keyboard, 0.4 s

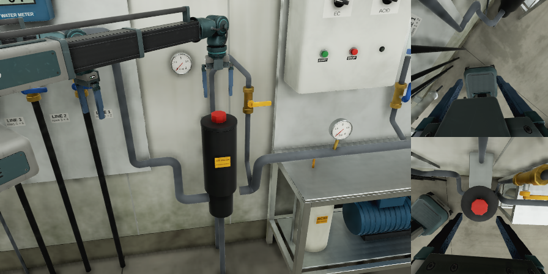R 29 403 1102, 0 100 0, 100 0 8, 80. L -392 403 966, 0 100 0, 79 0 -62, 80. Camera 1381, -2 47 88, 100 4 0

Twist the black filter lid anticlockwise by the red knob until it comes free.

R> f41 L> f40
